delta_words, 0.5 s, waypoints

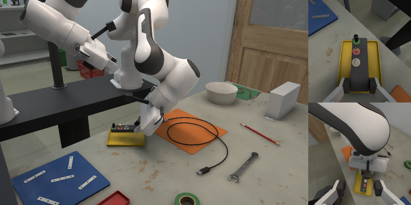R -126 225 768, 80 57 18, 22 0 -97, 50. L -49 447 750, -64 77 -3, -5 0 100, 32. Camera 499, 1 43 90, 100 -2 0

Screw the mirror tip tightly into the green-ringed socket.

R right 0 tipaway 0 L right 2 down 20 away 1 tipaway 0 close 32
